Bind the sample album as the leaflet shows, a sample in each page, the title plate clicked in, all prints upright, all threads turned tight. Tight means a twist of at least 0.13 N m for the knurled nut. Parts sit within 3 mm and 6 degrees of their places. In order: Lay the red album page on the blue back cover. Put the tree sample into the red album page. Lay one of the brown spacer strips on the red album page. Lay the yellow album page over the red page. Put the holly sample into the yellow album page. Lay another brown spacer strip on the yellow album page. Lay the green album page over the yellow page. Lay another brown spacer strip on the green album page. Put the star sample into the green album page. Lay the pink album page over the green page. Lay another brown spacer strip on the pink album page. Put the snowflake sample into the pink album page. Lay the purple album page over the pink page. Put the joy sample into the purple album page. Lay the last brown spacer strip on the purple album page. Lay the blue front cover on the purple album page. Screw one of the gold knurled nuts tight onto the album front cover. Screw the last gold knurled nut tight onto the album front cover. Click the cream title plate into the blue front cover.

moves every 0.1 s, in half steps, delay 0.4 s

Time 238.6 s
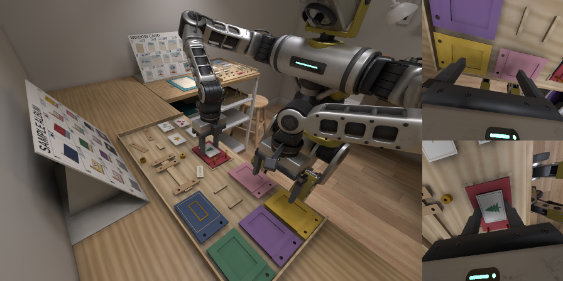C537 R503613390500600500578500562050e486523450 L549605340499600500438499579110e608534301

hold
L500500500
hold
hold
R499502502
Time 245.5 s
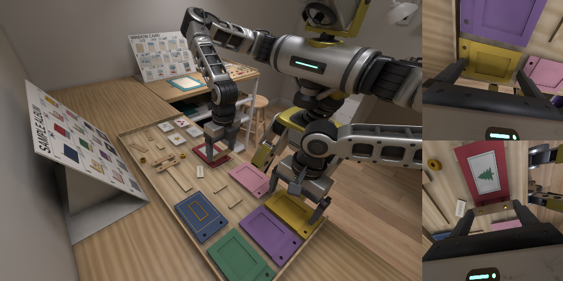C537 R513609378500600500578500562085e490520437 L557612330500600500438500578110e620537299

L500502500
R500500500500500500510 L500502500500500500487
R500500500500500500509 L500500500
hold
hold
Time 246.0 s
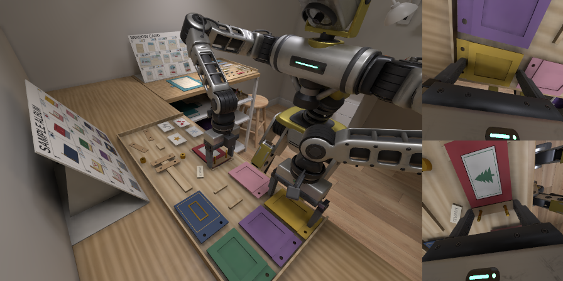C537 R513615378500600500578500562085e490524436 L557614330500600500438500578110e619538299

R500496500 L500496500
R500478500 L500478500
R500458500 L497456505
R500446500 L482446520
R498444503500500500465 L465448538e452468508
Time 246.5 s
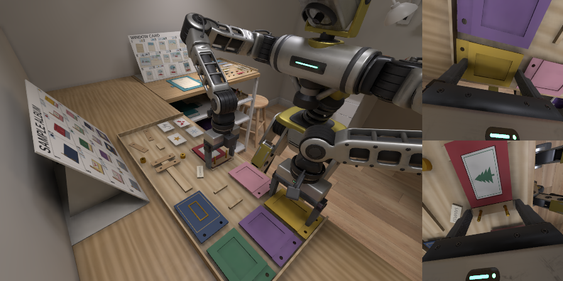C537 R513615378500600500578500562094e490524436 L557614330500600500438500578102e619538299

R490460515e503472524 L448468556
R481480531 L436488570
R466496552 L426500580
R451504571 L424504584
R443506583 L423504585
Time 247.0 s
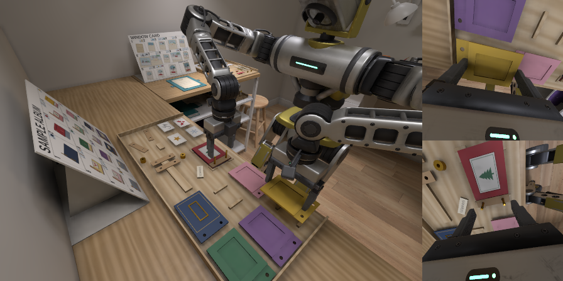C537 R512603378500600500578500562061e490518439 L552603336500600500438500578102e615533300

R442506589 L424502584
R441506591e492526605 L424502584
R441508591e497536608 L424502584
R439508590e505548610 L424502584
R439508590e515544605 L425502582
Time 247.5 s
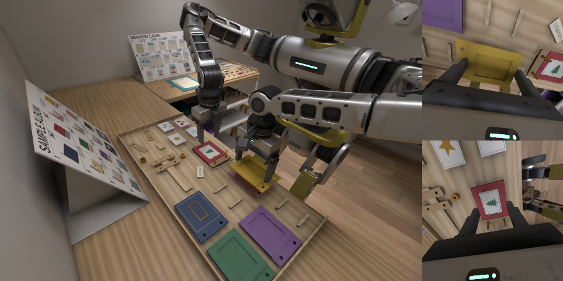C537 R501602395500600500578500562059e487517456 L533603357500600500438500578102e588532308

R441508591e524546598 L429502579
R442506589 L436502570
R444506584 L453502552
R450506573 L468500533
R464504553 L484500516
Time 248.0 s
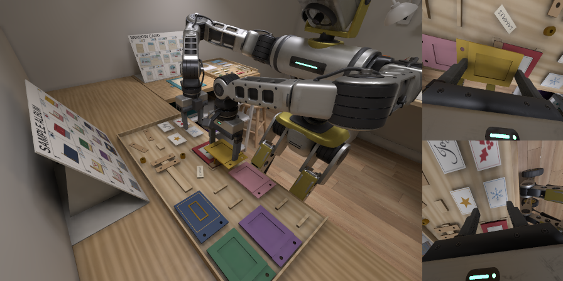C537 R485604419500600500578500562059e488526485 L513603380500600500438500578102e565535327

R476502535
R487500516
R495500504 L499500497
R500500500
hold
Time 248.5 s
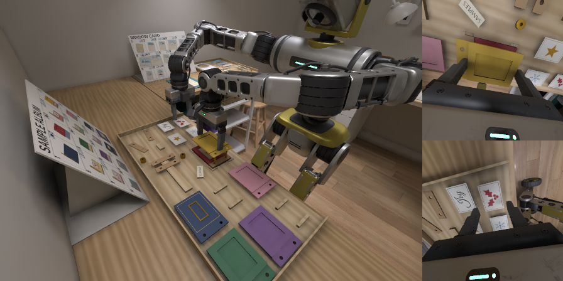C537 R473606438500600500578500562059e495534504 L504604390500600500438500578102e556537342

R500502500 L500502500
R500512500 L500508500
R500522500 L500514500
R500526500 L501518498
R500524500 L501522498
R500522500 L500528500
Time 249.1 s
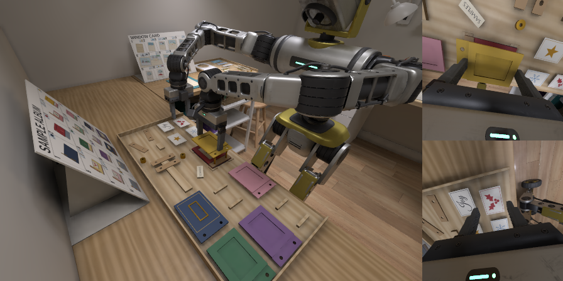C537 R472606439500600500578500562059e496535505 L503604390500600500438500578102e556537341

R500520500 L499532502
R500514500 L500528500
R500510500 L499518497
L500508500
R500502500 L500504500
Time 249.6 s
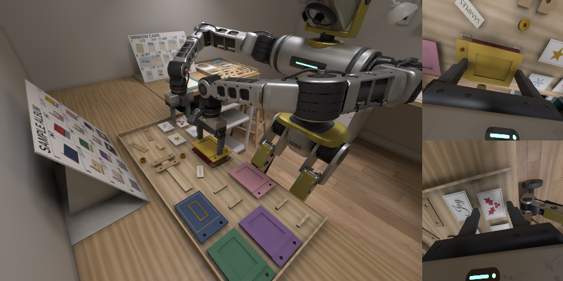C537 R472612439500600500578500562059e495536504 L503609390500600500438500578102e556540342

hold
R500500500500500500488 L500500500500502500510
hold
hold
hold
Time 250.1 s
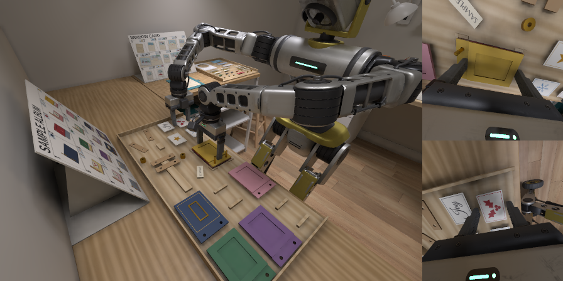C537 R472614439500600500578500562059e495536504 L503614390500600500438500578102e555542342

R500498500 L500496500
R501482498 L500480500
R506464494 L501462498
R514464478 L502450488
R525474459 L505452475
R539488437 L508468452
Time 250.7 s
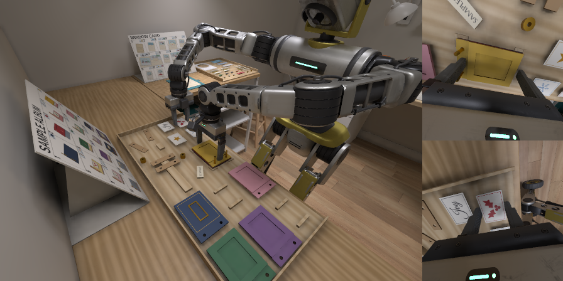C537 R472614439500600500578500562050e495536504 L503613390500600500438500579110e555542342

R551496421 L512488429
R556500412 L513500411
R558502408 L516504401e542496441
R558502408 L519504396e545492443
R558502408 L519502396
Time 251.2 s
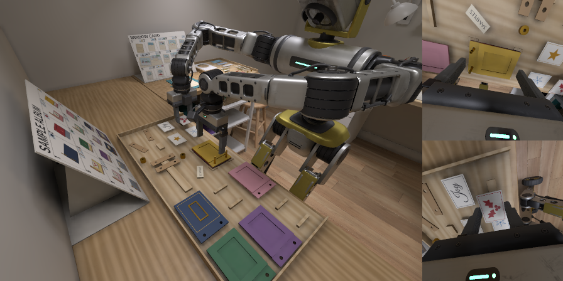C537 R477607431500600500578500562050e493534499 L504603384499600500438500579110e558536337

R557502410 L519504396
R554502415 L517506395
R546504429 L517506395
R536508444 L518504398
R521518466 L518504398
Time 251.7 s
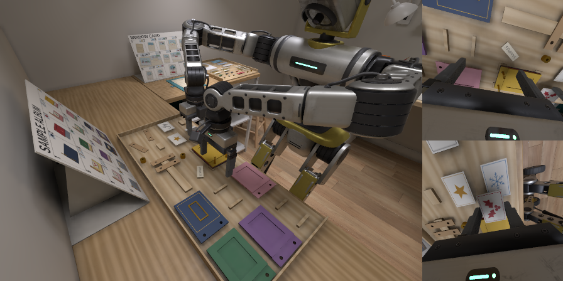C537 R491608410500600500578500562050e484531475 L508603361499600500438500579110e570535322

R509524484 L516504397
R502518497 L516506397
L518506398
L518504405
L514504416
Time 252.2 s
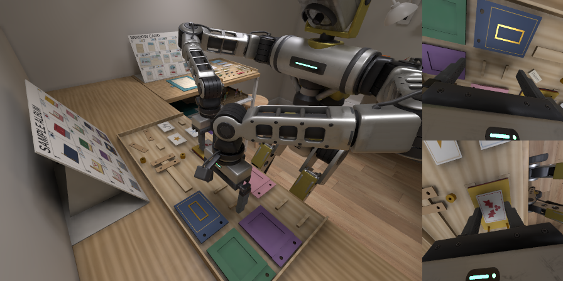C537 R503610390500600500578500562050e484532455 L513604331499600500438500579110e582537311

L509502439
L506502460
L503500481
hold
L498500499
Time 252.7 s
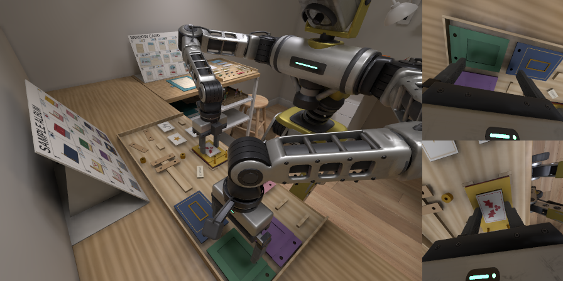C537 R503612390500600500578500562050e484533455 L517606307500600500438500579110e589539307

hold
hold
R500504500e501492498
R500506500e501498494
Re500502496
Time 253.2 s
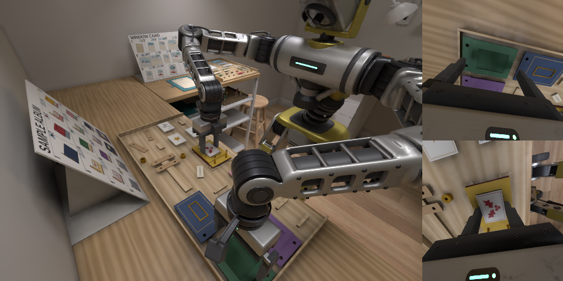C537 R503612390500600500578500562050e484533455 L519606300500600500438500579110e590540307

R500502500500500500509
R500502500
hold
hold
R500496500
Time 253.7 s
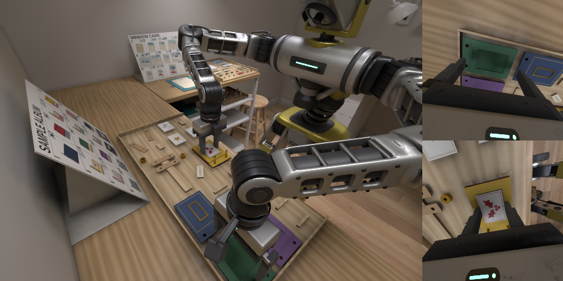C537 R503613390500600500578500562050e484533454 L518606300500600500438500579110e590539307

R500478500
R498460499
R486454492
R469458483500500500534
R448476471
R428496460
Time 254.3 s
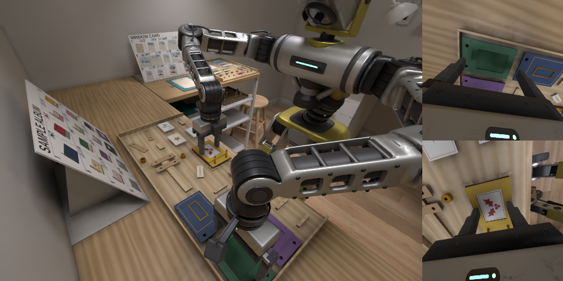C537 R503611390500600500578500562059e484532454 L518606300500600500438500579110e589539307

R414508452
R409510450
R411510450
R420510455
R439508466
